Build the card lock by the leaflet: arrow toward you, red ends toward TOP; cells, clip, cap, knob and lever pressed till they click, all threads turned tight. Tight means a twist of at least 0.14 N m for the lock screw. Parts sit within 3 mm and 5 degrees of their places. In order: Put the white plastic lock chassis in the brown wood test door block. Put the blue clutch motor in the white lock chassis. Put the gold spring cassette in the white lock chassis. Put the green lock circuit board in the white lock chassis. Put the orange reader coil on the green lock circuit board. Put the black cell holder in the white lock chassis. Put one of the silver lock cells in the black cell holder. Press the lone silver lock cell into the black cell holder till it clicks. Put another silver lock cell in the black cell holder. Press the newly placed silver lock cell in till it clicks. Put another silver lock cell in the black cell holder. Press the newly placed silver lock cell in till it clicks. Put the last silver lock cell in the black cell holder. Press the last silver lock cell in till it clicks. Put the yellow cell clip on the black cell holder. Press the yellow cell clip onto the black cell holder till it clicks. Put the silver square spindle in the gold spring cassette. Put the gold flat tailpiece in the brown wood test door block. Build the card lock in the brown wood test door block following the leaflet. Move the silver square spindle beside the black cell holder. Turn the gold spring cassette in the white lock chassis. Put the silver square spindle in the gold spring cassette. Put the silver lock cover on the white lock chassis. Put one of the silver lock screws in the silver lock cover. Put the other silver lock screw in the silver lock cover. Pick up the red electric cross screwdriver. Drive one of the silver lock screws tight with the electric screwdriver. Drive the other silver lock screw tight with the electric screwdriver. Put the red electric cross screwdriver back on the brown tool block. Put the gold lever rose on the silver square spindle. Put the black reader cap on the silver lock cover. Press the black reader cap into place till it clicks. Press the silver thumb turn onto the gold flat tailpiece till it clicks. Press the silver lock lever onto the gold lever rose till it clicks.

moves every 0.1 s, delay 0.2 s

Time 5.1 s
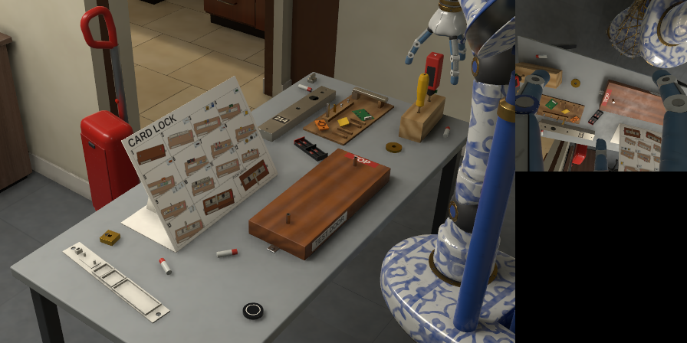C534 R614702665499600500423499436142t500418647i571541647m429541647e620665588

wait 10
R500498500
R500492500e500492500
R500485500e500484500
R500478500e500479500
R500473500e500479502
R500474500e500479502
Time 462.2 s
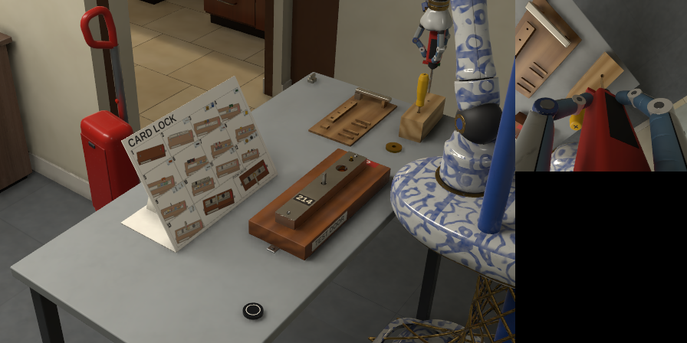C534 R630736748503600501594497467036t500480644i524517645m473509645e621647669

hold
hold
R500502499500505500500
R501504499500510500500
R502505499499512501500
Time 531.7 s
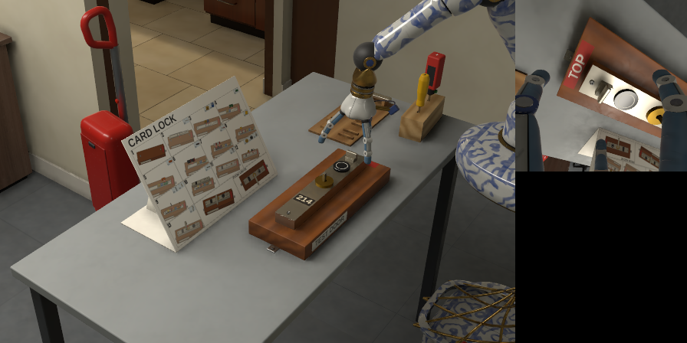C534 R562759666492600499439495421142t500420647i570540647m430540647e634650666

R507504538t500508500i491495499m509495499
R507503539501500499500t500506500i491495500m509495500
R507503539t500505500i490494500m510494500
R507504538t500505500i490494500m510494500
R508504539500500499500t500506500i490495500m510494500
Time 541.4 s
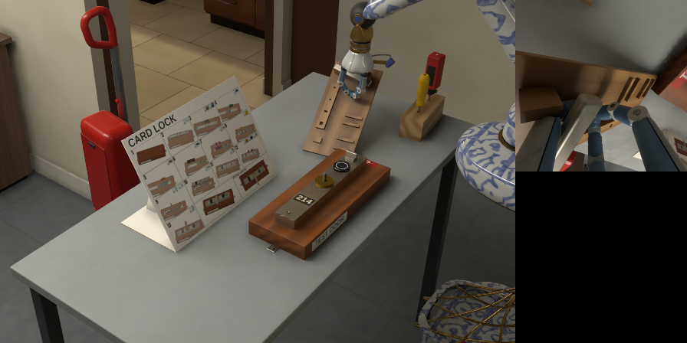C534 R570756723498600498440498420000t500493640i495503636m490494638e633653689

R500501501i486485483
R500501501i486484482m526497481
Rt500512491i488486484m523496483
Rt500506495i498491493m515501491
Rt500488502i518503505m496511503
Rt500476506i534512510m481520508
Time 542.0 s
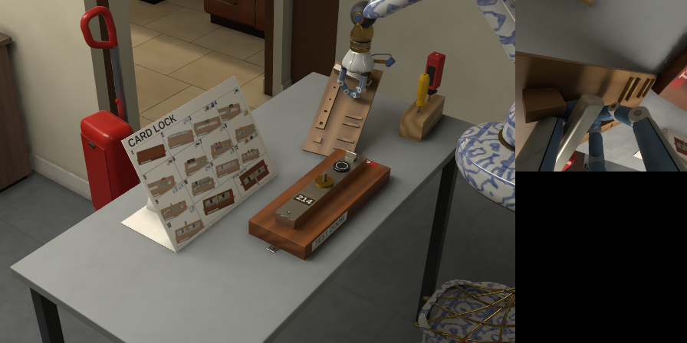C534 R570756723498600498440498420000t500495640i495505636m490496638e633653689

Rt500472506i534512510m478520508
Rt500475506i522509506m484514506
Rt500485503i508503502m494506502
Rt500489503i501500501m501502501
Rt500492502i499499500m502499500
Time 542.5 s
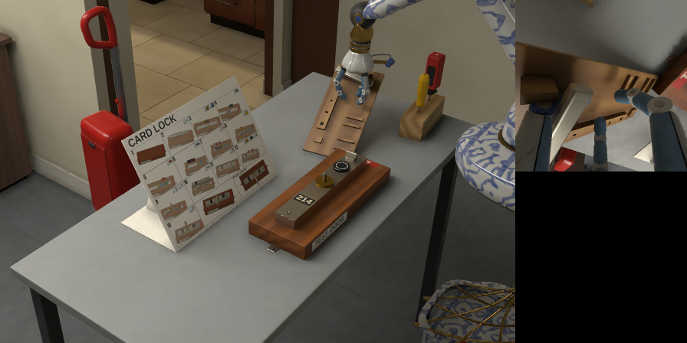C534 R570756723498600499440498420046t500474643i529516646m471517646e633653689

Rt500494502i498499500m502499500
Rt500495502i498499500m502498500
Rt500494503
Ri498500500
Rt500493504m501499500
Rt500493505i499500500
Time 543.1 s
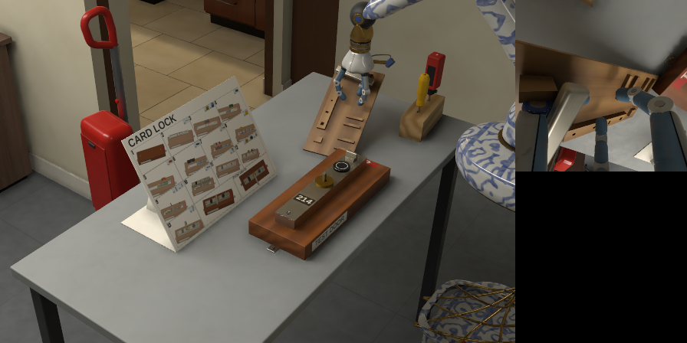C534 R570756724498600499440498420042t500474642i527515647m474515647e633653689

hold
Rt500492505i499499500m501499500
Rt500491505
Rt500490505
Rt500489505
Rt500488505
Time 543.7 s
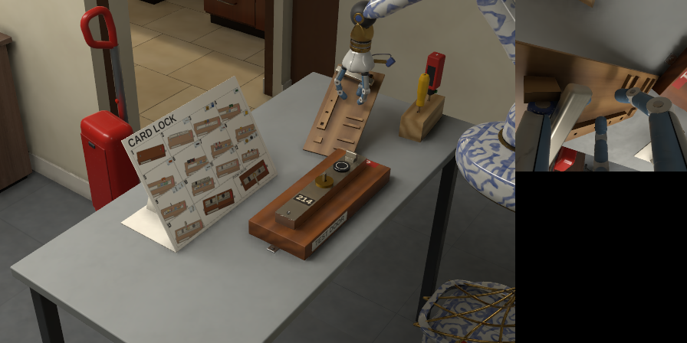C534 R570756724498600499440498420039t500477644i525514646m475514647e633653689

Rt500487505
R499502499502500498500t500486505
Rt500485505
hold
R498502500t500484506
R493507509t500483506
R486513520
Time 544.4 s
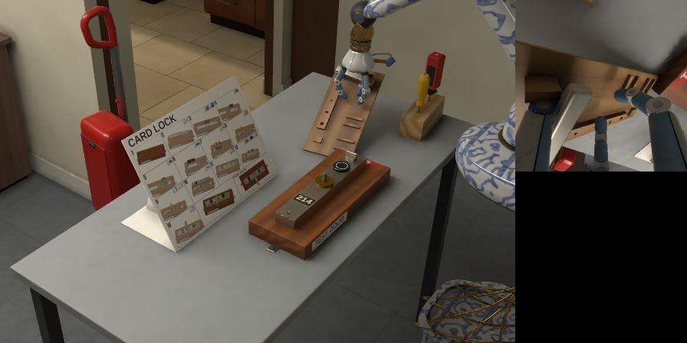C534 R570756724498600498440498420039t500476644i525514646m475514647e633653689

R479519532503501498500t500481506
R475523540t500478506
R473525543504501498500t500475507
R475526540505501498500t500472508
R480525532t500468510
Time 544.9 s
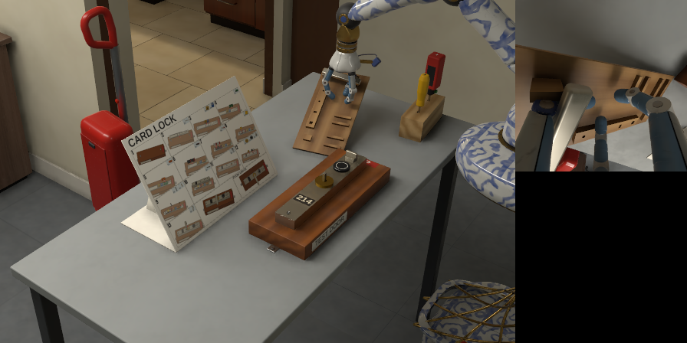C534 R560764739500600497440497420033t500484640i525514646m475514647e622667700

R487523522t500465511
R494516512t500462512
Rt500459512m498496501
R499506502t500457513m495493502
Rt500455513
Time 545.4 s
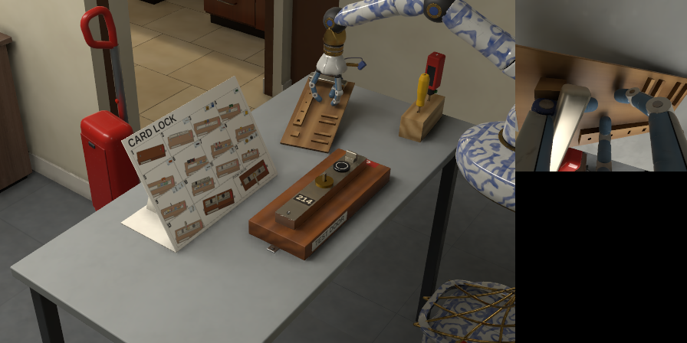C534 R554771749497600495441494420032t500486638i525514646m479520645e618678708

R498505500507504495500t500454512m496494502
R492505494508514495500t500453512m495494502
R485505488510525495500t500453511
R481506485510533494500t500453511m493494501
R482506485510536493500t500452511m492493502
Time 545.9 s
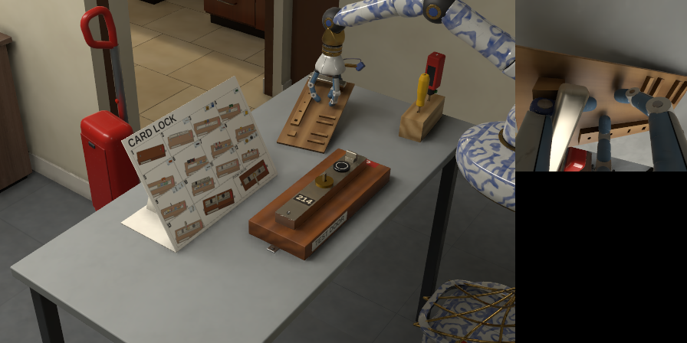C534 R551771746496600496429494429032t500484638i525514646m480518646e616679706

R483507486509538493500m491493502
R483509485509537493500
R485513487508531492500t500452511m490492502
R488517488506523491500m489492502
R494515493504514490500m489491502
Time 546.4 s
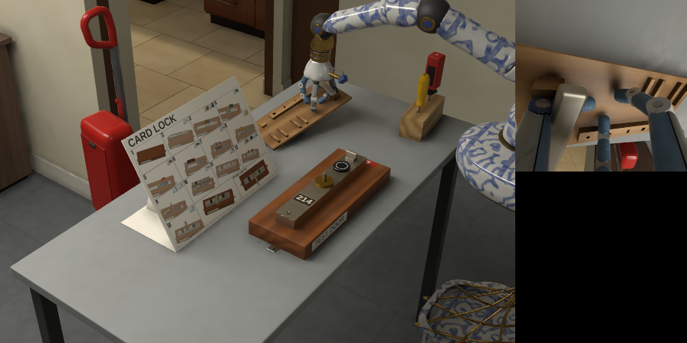C534 R540772738495600503402496483035t500481638i525514646m477516646e610683697

Rt500488506i495498498m504496498
Rt500537494i484491493m522494492
Rt500552486i472484484m534488482
Rt500486498i505503502m498506501
R500500500501500499500t500474502
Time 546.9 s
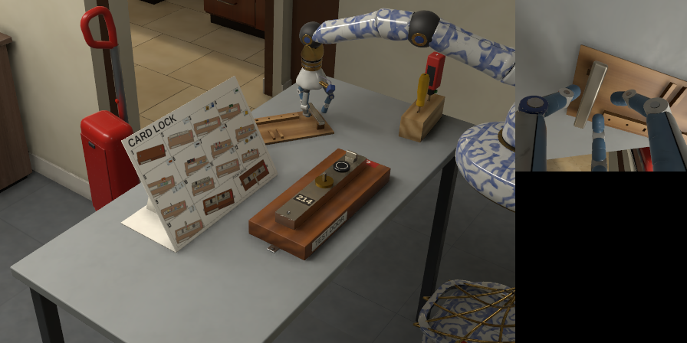C534 R540775737504600505401504491016t500478644i511506640m489504640e606691696

R501500500t500477505m482512509
R502499499500498500500t500504500
R506495495497492501500t500511500
R511493490496487503500t500510500e509473494
R512497489496487503500t500504499i496497499m504498498e508476494
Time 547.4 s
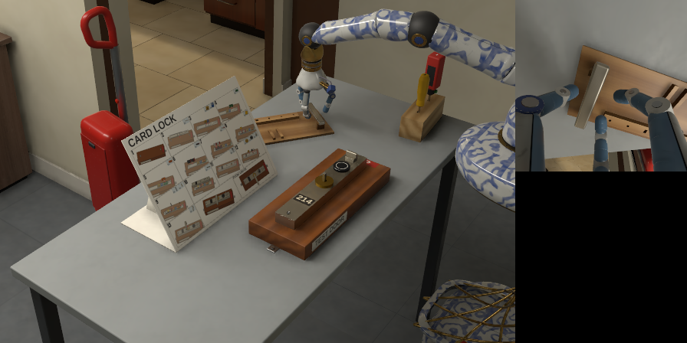C534 R541774736503600504401504483046t500463647i525514646m475514647e607689695

R509502490497491501500t500515495i480489491m520489491
R505503495498495500500t500503500i501500500m499501500
Rt500502501
hold
R500500500t500500501i505503502
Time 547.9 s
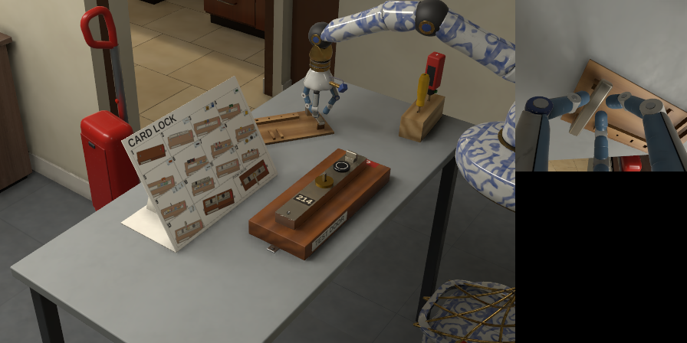C534 R544774733500600501404501472034t500471646i520511645m480512645e610682693

R500502499
R499508498499500500500
R499514496
R499516497499501500500
R500514499
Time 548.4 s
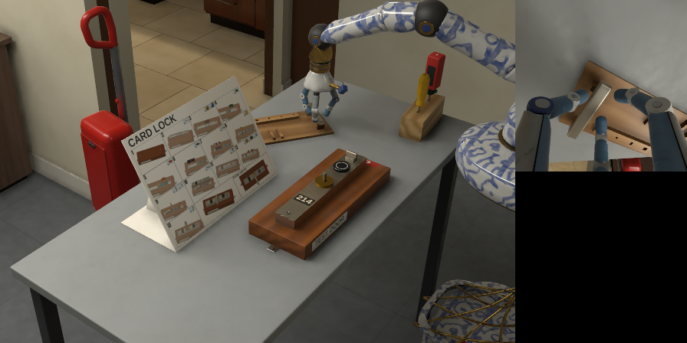C534 R544777732501600500404501472042t500471647i525514647m475514646e609683694

R500508500500500501500
hold
hold
Ri497498500m502499500
Ri495498500m504498500
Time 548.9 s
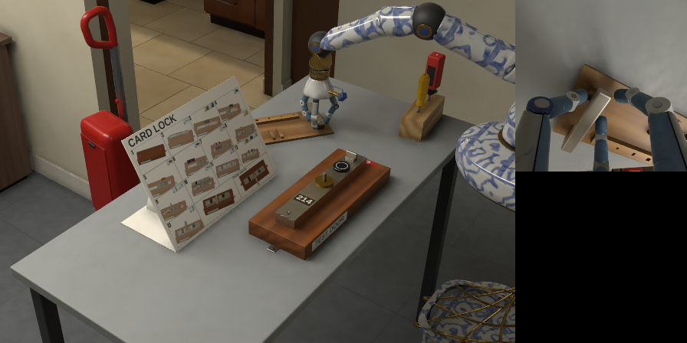C534 R544781731500600500404500473042t500470647i525514647m475514646e609685694

Ri495498500
Ri495498500m504498500
Ri496497500m504498500
Ri496497500m504498500
R500500500i496497500m504497500
Ri495497500m504497500
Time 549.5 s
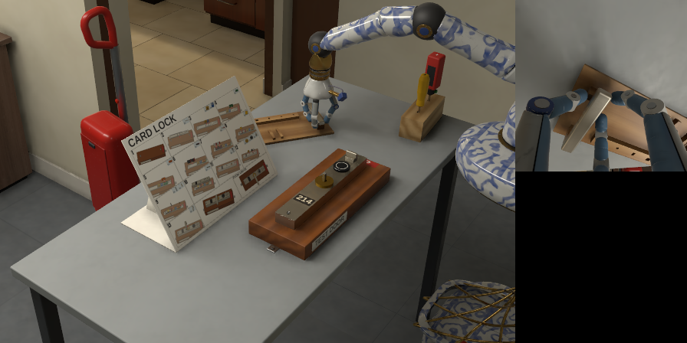C534 R544781731500600500404500473033t500470647i518511647m481512646e609685694

Ri495497500m504497500
Ri495497500m504498500
Ri495497500m504498500
Ri499499499m504498500
Rm504497500
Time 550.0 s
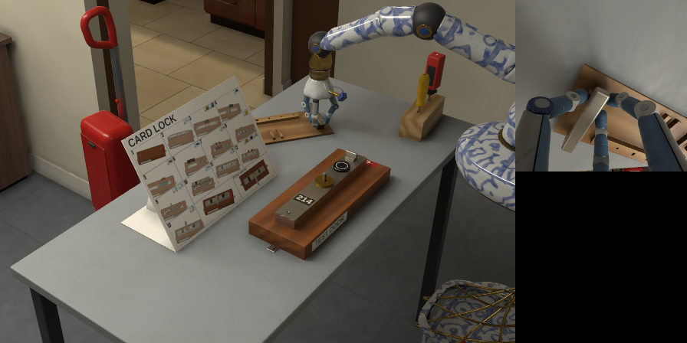C534 R544781731500600500404500473025t500470647i513507647m486508647e609685694

Rm505497500
Rm505497500
Rm505497500
Rm505496499
Rt500509497i491494495m509494494
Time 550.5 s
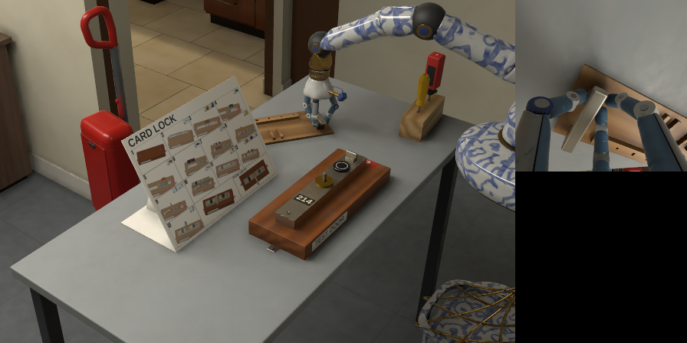C534 R544781731500600500404500473020t500470647i512507647m491506647e609685694

Rt500521491i477486484m522487482
Rt500529486i469482474m530482472
Rt500525488i478484482m525484478
R500498500t500528486i478482480m528483473
R500496500t500521488i479484479m526489474
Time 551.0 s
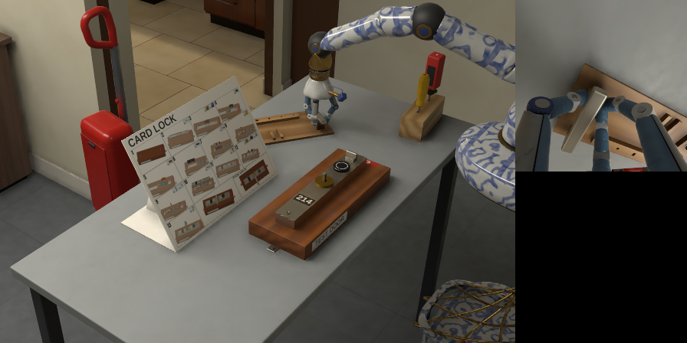C534 R544782731500600500404500473011t500473646i504507643m496502645e609685694

R500490500t500522488i478483478m528489473
R501483500t500523488m529489473
R501480500t500522488
R501482500t500520489i479482479m530491473
R500488500i480480478m526492477
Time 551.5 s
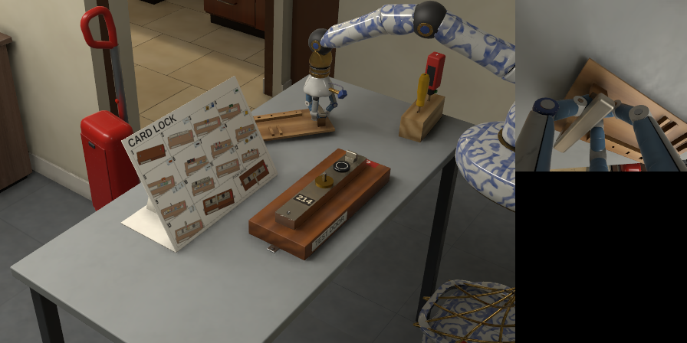C534 R544776731500600500404499473004t500484642i497507640m501493640e610682694

Rt500521489i480479477
Rt500520488i481480477m512494491
Rt500512494i486485484m502500504
Rt500510495i492487491m500503508
Rt500512495i490486491m503503504
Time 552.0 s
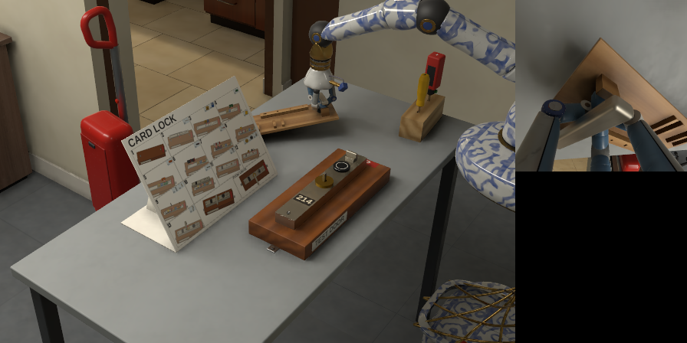C534 R544773731500600500404500473016t500497637i484498630m522484622e610681693

R500500500t500508497i493492494m502502500
R500499500t500481509i515500510m486512515
Rt500445512i503493500m497506505
Rt500460510i492486486m507500493
Rt500484502i483482476m513496485
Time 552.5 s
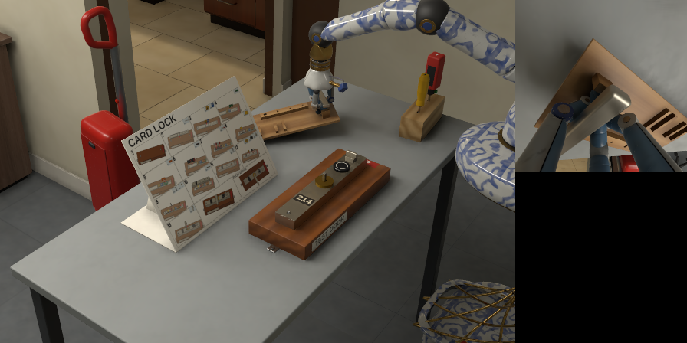C534 R544773731500600500404500473016t500489643i487501637m519485631e610681693

Rt500511497i484485479m509499492
Rt500516497i491489488m500505504
Rt500510498i493491491m502503500
Rt500506498i493490491m500504502
hold
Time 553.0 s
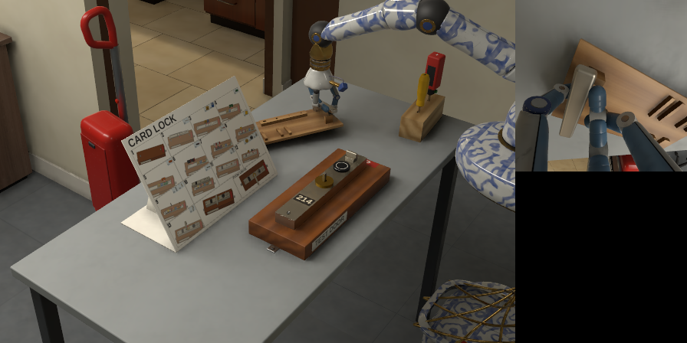C534 R544773731500600500404500473045t500461649i481495630m526480622e610681693

Rm500505503
Ri492490489
R501497501
R500490501500503499500t500506498
R499483502500508499500i491489488
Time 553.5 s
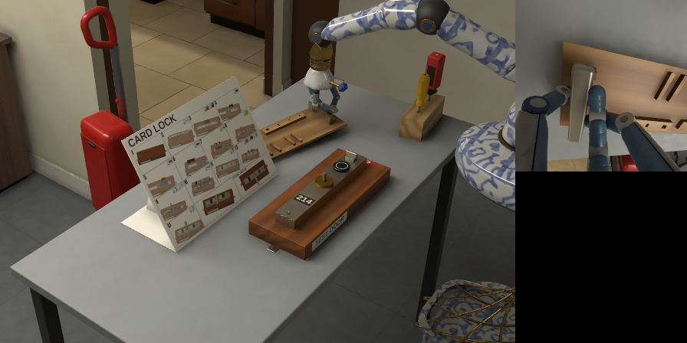C534 R544773731500600500404500473046t500461649i481495631m526480621e610681693

R498484504500518500500t500507498i490488488
R498490505500529500500i489488486
R497495505500535500500t500508498i488487484m500505504
R497497504500536499500i488486482
R498497504500536500500
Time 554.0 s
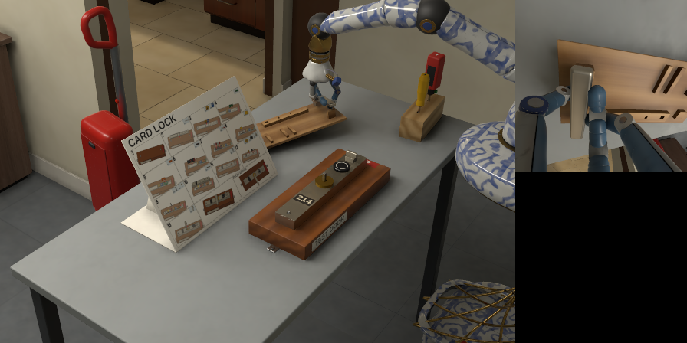C534 R543768733500600500400500510046t500460648i481495632m526480621e610681693

R498498504500536500500m500505503
R498498504501536500500
R498498504500536500500i488486482
R498498504500536500500
R498499504500536500500
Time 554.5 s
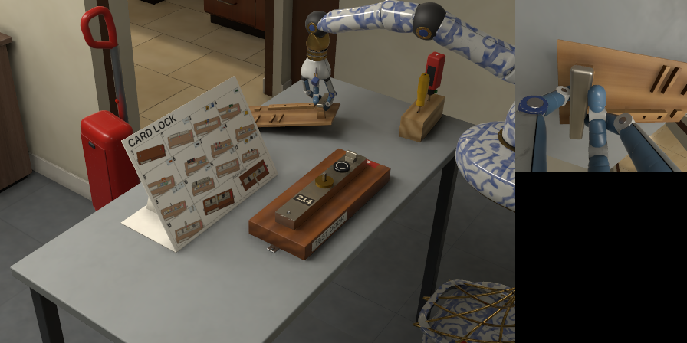C534 R542767735500600500427500568047t500460648i480495632m526480621e608684692

R498499503500536500500i488486481e495508496
R498499503500536500500i487486480m499506504
R498499504501536500500
R498499504501537500500
R498500504500536500500i488485481
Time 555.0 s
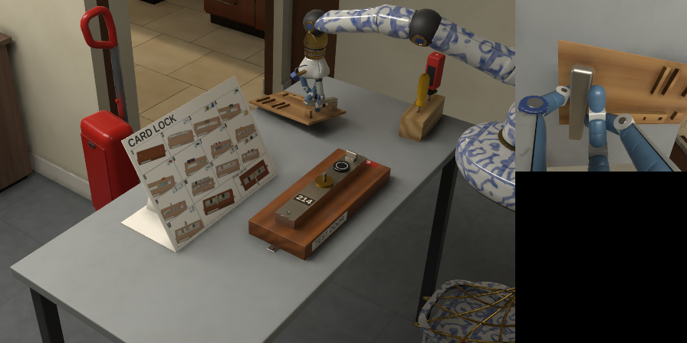C534 R540767737500600500483500598047t500460648i480495632m526480621e606689692

R498500504500536500500i487485480
R498500505500536500500
R498500504500536500500i487485479m499506505
R498501504500536500500
R498503504500535500500
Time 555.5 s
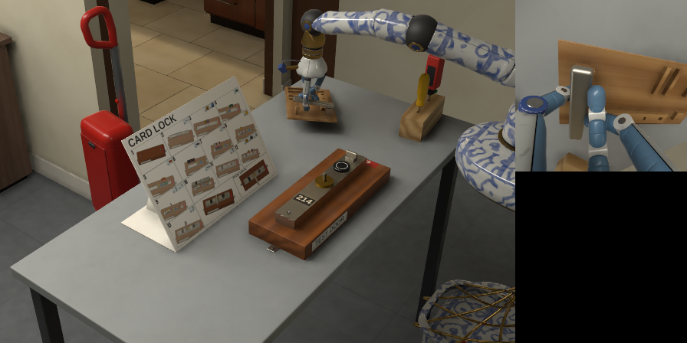C534 R539768740501600500552500586047t500460648i480494632m526479621e605693693

R498508504500527500500
R498512504500517501500
R499510502500508501500i487485479
hold
Ri488484479
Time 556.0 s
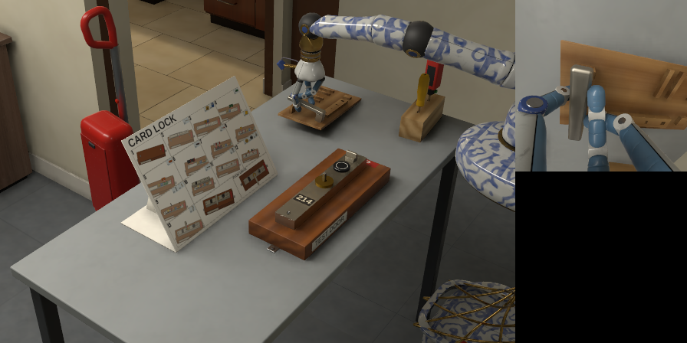C534 R538772741501600499578500563048t500460648i479494631m526479621e604698695

hold
Ri487484478
R505497496500490501500m498507506
R511497492500479501500
R513500491500478501500
R510506493500482501500i488484479
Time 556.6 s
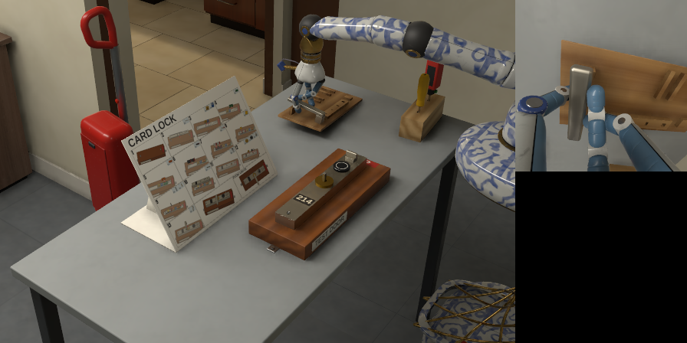C534 R539772740500600500572500570048t500459648i479494631m526479621e604694692

R505506497500490500500
hold
R500499499500499500500i488484478
hold
hold
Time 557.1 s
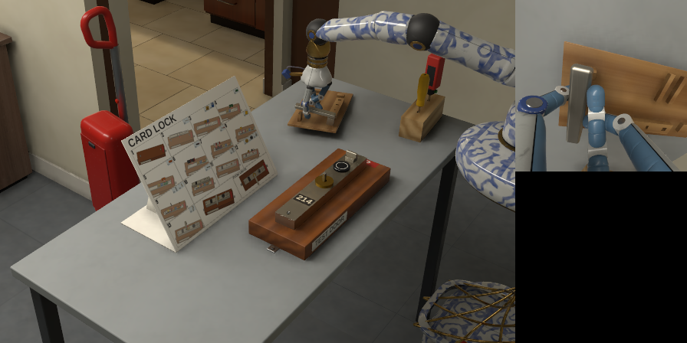C534 R543774738500600500555500583048t500459648i479494631m526479621e605690689

R501497500m498507506
R501489501500498500500e501497496
R502481501500495500500
R504482501500484501500t499509498m498506506
R506489501500474501500t499509498
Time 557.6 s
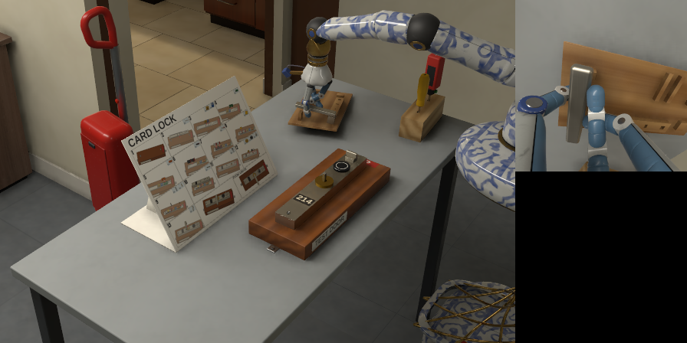C534 R543771738500600500552500585048t500459648i479493630m526479621e605689688

R508496501500469500500i488483478m498506505
R507501501500470500500t499509498
R506507501500476500500t499510498
R504510501500484500500t499510498
R502508500t499510498
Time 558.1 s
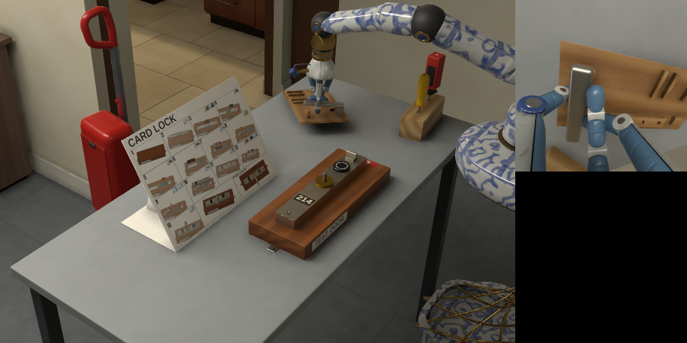C534 R546770739499600500507500600049t500459648i479493630m526478621e608684689

R501503500500498500500t499510498
Rt499510498
Rt499510498i488483477m498507506
R501498502500499500500t499510498
R505497509500491500500t499510498
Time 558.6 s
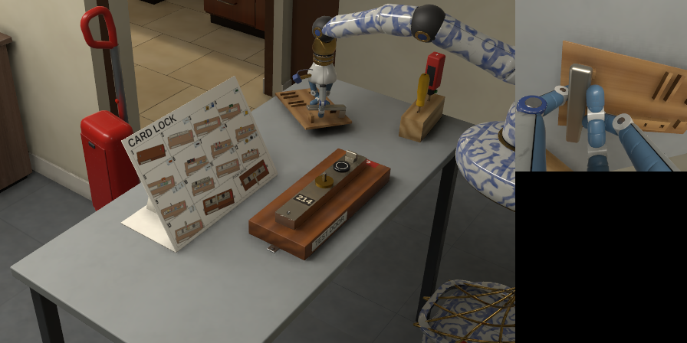C534 R547772739500600500501500600049t500459648i479493630m526478621e607684689

R510496517500482500500t499510498
R512495522500475500500t499510498
R512495522499470500500t499510498
R512496522499468500500t499511498
R513496522500468500500t499511498
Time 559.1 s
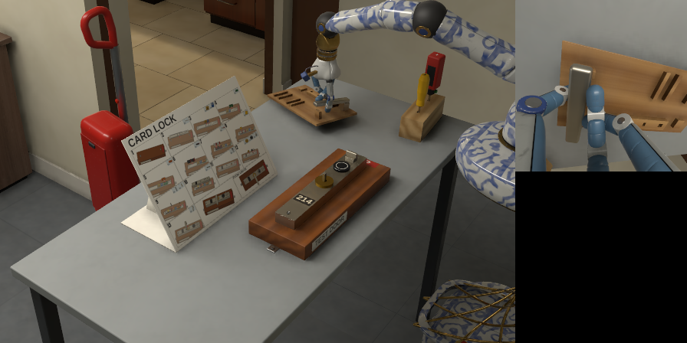C534 R551771747500600500468500595049t500459648i479493630m526478621e610683695

R513496522500468500500t499511498
R513498522500469500500t499511498
R512502520500477500500t499511498
R510505516500486500500t499511498
R506504509500493500500t499511498m497507507
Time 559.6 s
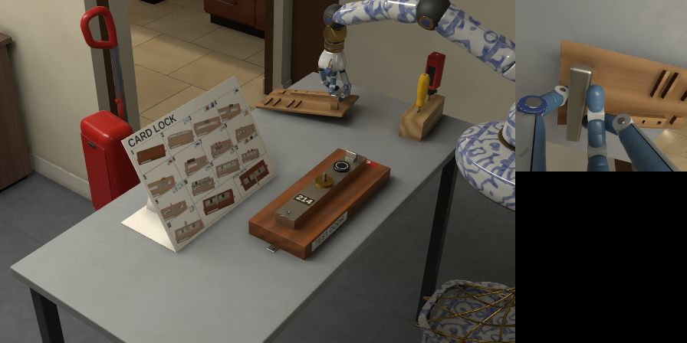C534 R558771758500600500424500565049t500459648i479493630m526478620e614682704

Rt499511498
R500499500t499511498
Rt499511498
Rt499511498
R500499500500499499500t499512498i488483476
R501499499500498499500t499512498
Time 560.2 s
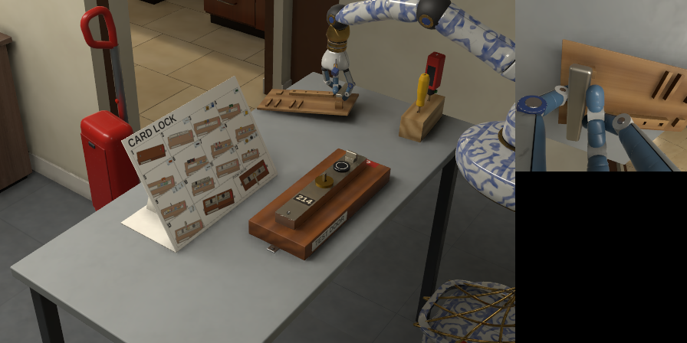C534 R559772760499600500420500560050t500458648i479493630m526478620e614682706

R503499499501496500500t499512498
R504498499501494500500t499512498
R505498499500493500500t499512498
R505498499500493500500t499512498
R506498500500492500500t499512498m497507508
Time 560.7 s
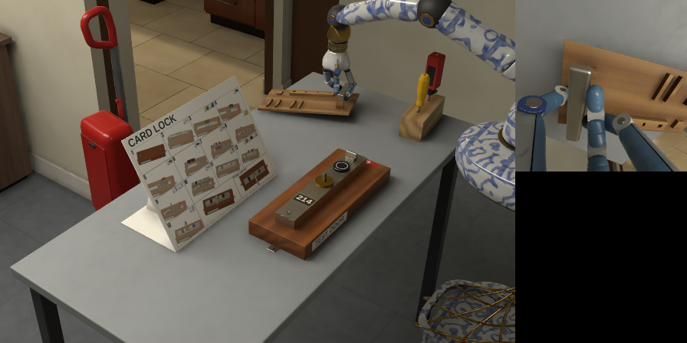C534 R560772760500600500416500554050t500458648i479493630m526478620e615681706

R506498500500491499500t499512498e501497498
R506499499500491499500t499512498i489482477e501497498
R506499499500491499500t499513497m497507507e502496499
R507499499500490500500t499513497e504494500
R508499500499490500500t499513497e504494501
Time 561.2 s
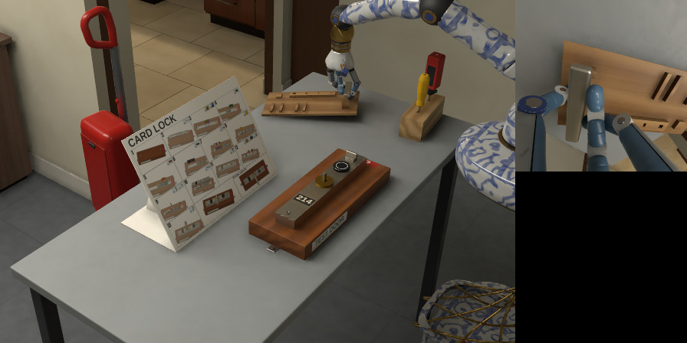C534 R563772760500600500409500541050t500458648i479492629m526478621e616679705

R508498500499490500500t499513497
R508498500500490499500t499513498
R507499500500490499500t499513498
R507499500500490500500t499513497
R507499501500490500500t499514497
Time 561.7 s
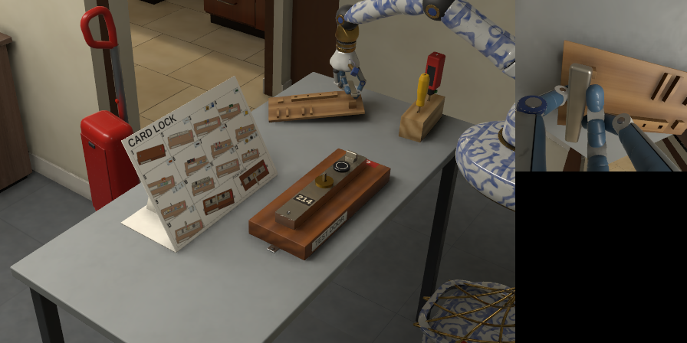C534 R567772760500600500403500524050t500458648i479492629m526478621e618675706

R507498501500491500500t499514497
R506498501500492500500t499513498
R506499501500493499500t499514497
R506499501500493499500t499514497
R504499500500494500500t499514497
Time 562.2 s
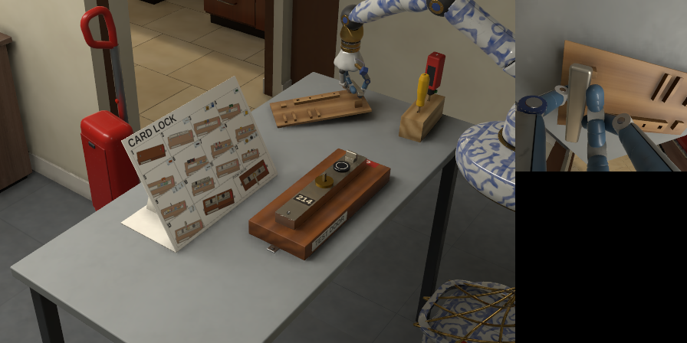C534 R570772760500600500400500510050t500458648i479492629m526478621e620673706

R503498500500496500500t499514497
Rt499514497i490482478
Rt499514497
Rt499514497
Rt499514497
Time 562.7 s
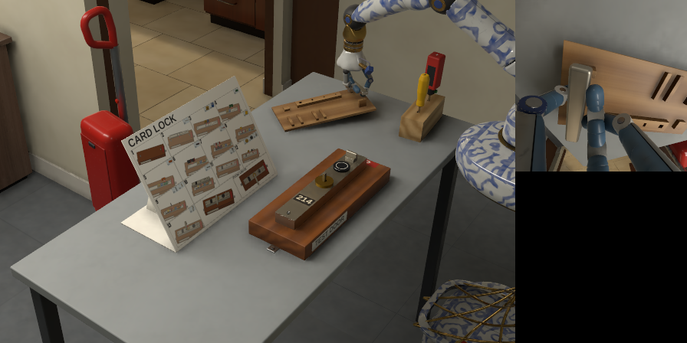C534 R572772760500600500400500503050t500458648i479492630m526478620e621672707

R501499500500499500500t499514497
R502499500500497500500t499514497
R504499500500496500500t499515497
R505499501500495500500t499515497
R505498501500493500500t498515497
R506498502500492499500t498515497
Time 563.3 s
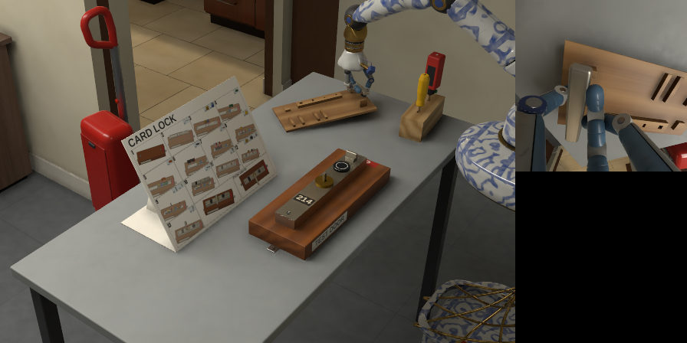C534 R573772760500600500400500498050t500458648i479492629m526478620e622671707

R507499502500492499500t498515497
R507499501500491500500t498515497
R508499502500490500500t498515497
R509498502500490499500t498515497
R509498503500490499500t498515497
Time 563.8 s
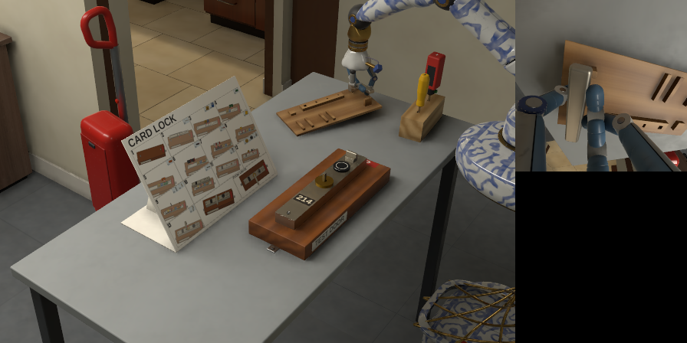C534 R576772761500600500402500482050t500458648i479492629m526478621e624670709

R508498503500490500500t498515497
R508499503500490500500t498515497
R509499503500490500500t498515497
R509499503500489499500t498515497
R508498503500490499500t498516497i491482479
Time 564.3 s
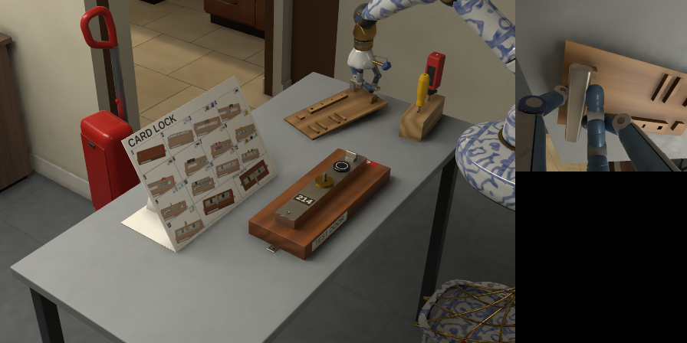C534 R580772763500600500406500465050t500458648i479492629m526478621e627668710

R507499503500491500500t498516497
R507499504500491500500t498516497m496507507
R507499504500491500500t498516496
R506499503500492500500t498516496
R505499502500493500500t498516496
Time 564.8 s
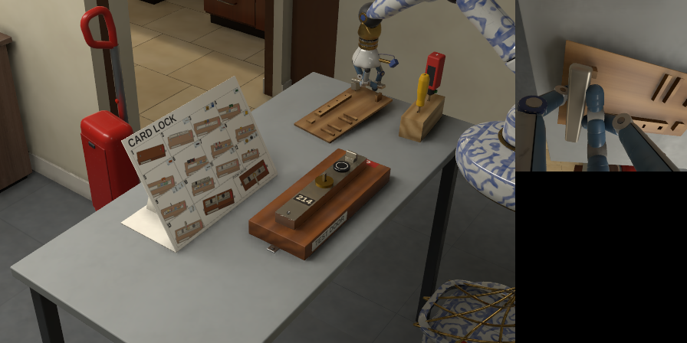C534 R584772765500600500414500450050t500458648i479492629m526478620e630666712

R505498502500494499500t498516497
R504499502500496499500t498515497
R502500502500498500500t498516496
R502502501499499501500t498516496m496507508
R502503501t498516496
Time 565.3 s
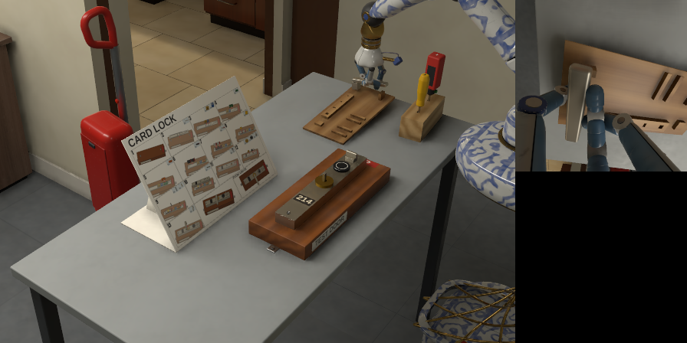C534 R586773766500600499418500442050t500458648i479492629m526478620e631666714

R502504501498500502500t498516496
R501505501498500502500t498516496
R501505502498500502500t498516496
R501505502498500502500t498516496
R502505501498500502500t498516496
